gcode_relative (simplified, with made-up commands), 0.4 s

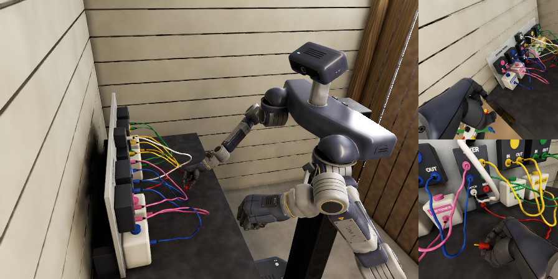R 463 -276 73, 44 56 -70, 80 -60 2, 4, tips 14 33 124, 16 59 125, 7 45 63, -10 43 56, -22 42 51. L 406 343 441, 12 -25 -96, -88 43 -22, 12, tips 15 -28 124, 16 -66 125, 6 -44 75, -10 -40 66, -21 -39 59. Base. Camera 659 848 1014, -23 -83 -51, -97 25 2

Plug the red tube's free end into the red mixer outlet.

T1 G91 G1 X29.2 Y-10.8 Z5.8 A3.9 B2.4 C-7.4 S0.0
T2 G91 G1 X0.1 Y0.3 Z-0.1 A0.0 B0.0 C0.0 S12.3
